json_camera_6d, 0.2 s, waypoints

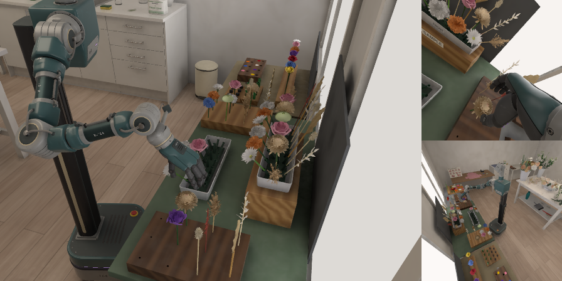R -72 108 950, -3 79 61, 96 19 -20, 65, tips 15 7 124, 21 86 125, 4 87 126, -12 88 121, -27 90 109. Base. Camera 893, 3 -81 -59
{"arm": {"position": [-0.072, 0.108, 0.950], "rotation": [0.270, -0.583, 0.767, 0.963, 0.187, -0.196], "gripper": 0.065, "thumb": [0.015, 0.007, 0.124], "index": [0.021, 0.086, 0.125], "middle": [0.004, 0.087, 0.126], "ring": [-0.012, 0.088, 0.121], "little": [-0.027, 0.090, 0.109]}, "base": [0.000, 0.000, 0.000]}

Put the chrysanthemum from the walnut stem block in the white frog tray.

{"arm": {"position": [-0.075, 0.142, 0.959], "rotation": [0.271, -0.579, 0.769, 0.962, 0.187, -0.198], "gripper": 0.065, "thumb": [0.015, 0.006, 0.124], "index": [0.021, 0.086, 0.125], "middle": [0.004, 0.087, 0.126], "ring": [-0.012, 0.088, 0.121], "little": [-0.027, 0.090, 0.109]}, "base": [0.000, 0.000, 0.000]}
